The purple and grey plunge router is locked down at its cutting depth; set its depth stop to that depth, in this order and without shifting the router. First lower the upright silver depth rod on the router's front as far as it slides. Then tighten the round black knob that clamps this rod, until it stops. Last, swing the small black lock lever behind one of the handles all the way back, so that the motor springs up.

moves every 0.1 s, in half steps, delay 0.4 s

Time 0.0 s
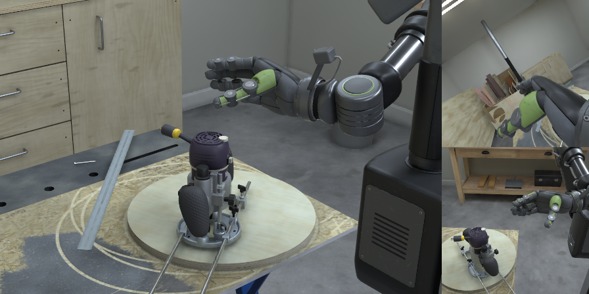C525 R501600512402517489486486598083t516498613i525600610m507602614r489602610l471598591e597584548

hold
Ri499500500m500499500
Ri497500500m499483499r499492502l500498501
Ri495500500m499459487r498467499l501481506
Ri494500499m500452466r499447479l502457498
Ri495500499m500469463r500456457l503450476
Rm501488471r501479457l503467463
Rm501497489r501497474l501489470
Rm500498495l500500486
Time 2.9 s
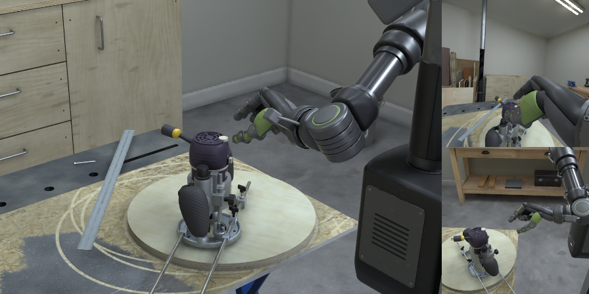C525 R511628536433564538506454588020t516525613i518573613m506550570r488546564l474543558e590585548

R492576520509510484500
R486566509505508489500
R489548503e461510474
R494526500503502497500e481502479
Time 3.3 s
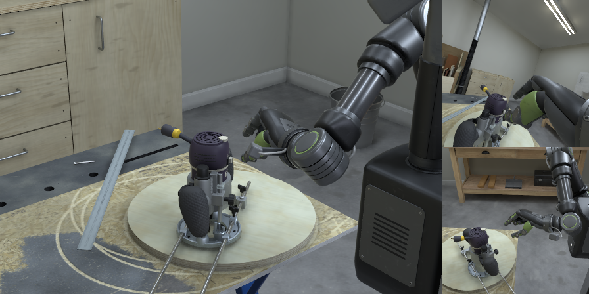C525 R514641545452570553506442582021t516524614i518573613m506550571r488546564l474544558e585586547

hold
R500502500
hold
hold
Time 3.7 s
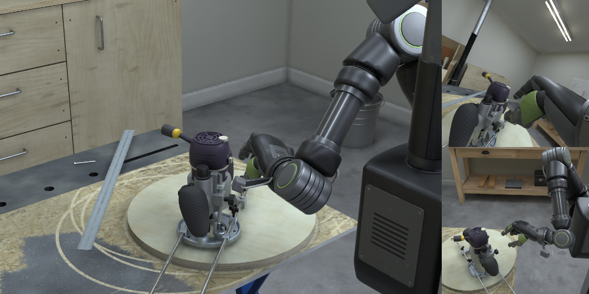C525 R512652548459571558506439579021t516524614i518574613m506550571r488546564l474544558e575589543

R493504504
R486510514
R475522526
R467528535
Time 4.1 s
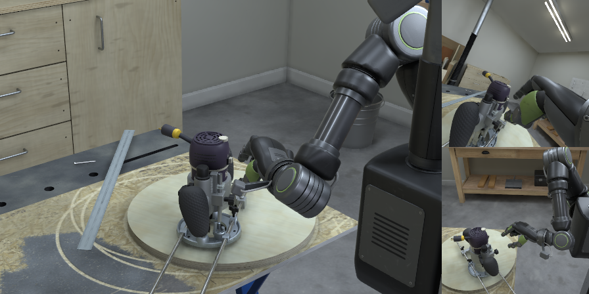C525 R512653548459570558506438579021t516524614i518573613m506550571r488546564l474544558e574589541

R466532536
R470532532
R481530520
R490528510
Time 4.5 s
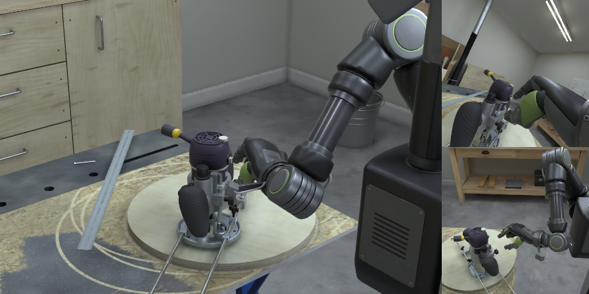C525 R509656551459571558506439579021t516524614i518573613m506550571r488546564l474544558e572590542

R496524502
R500522500
R500518500
R500518500i499502500
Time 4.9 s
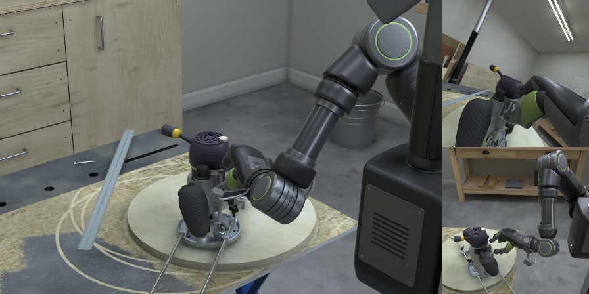C525 R504662557459570558506439579021t516524614i518574613m506550571r488546564l474544558e568594543

R500514500i499503500
R500510500
hold
hold
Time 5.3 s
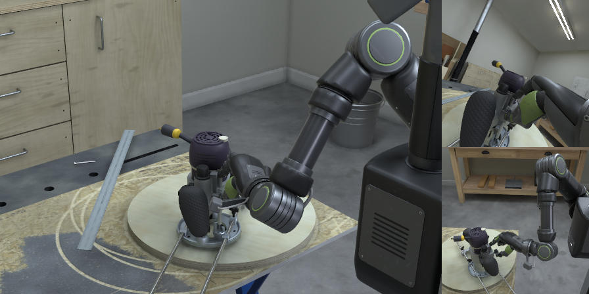C525 R504666557459570558506438579021t516524614i518574613m506550571r488546564l474544558e565596542

R500504503
Ri500499500
hold
R501502501i500498500
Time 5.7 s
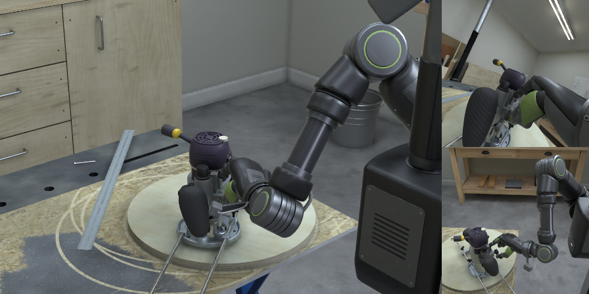C525 R504667557459570558506438578023t516524614i517578613m506550571r488546564l474544558e564597542

R506498500
R514496500500502500500i500497500
R525498497501506501500
R532512498504512504500
R530530501506516506500i500501500e470532508
R517540508506516506500i500501500e462546517
R499536516e471542522
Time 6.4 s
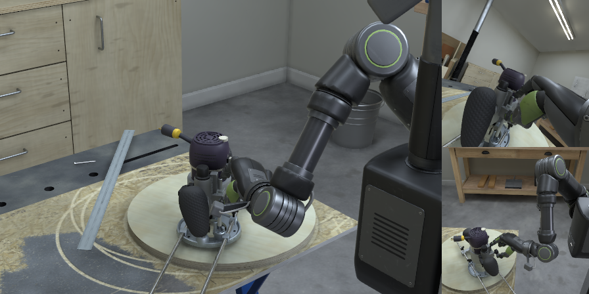C525 R505667557459570558506438578023t516524614i517576613m506550571r488546564l474544558e564596542

R491524516501504501500e482528513
R490514513
R494506506t500507500i500495500
R497502503496500502500t500512500i501490500
